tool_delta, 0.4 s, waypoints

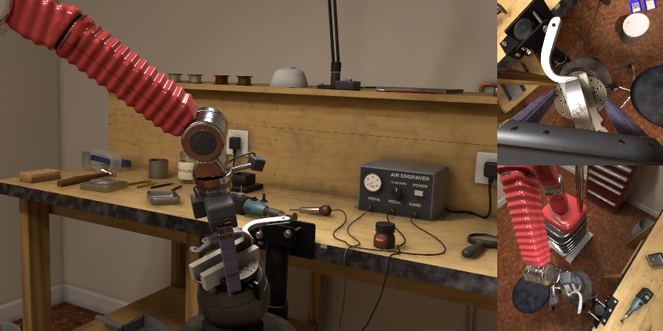R -29 363 1073, 15 95 28, 22 25 -94, 116. Camera 510, 0 16 99, 100 -3 0

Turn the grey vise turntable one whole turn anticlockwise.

R502498500500501413492
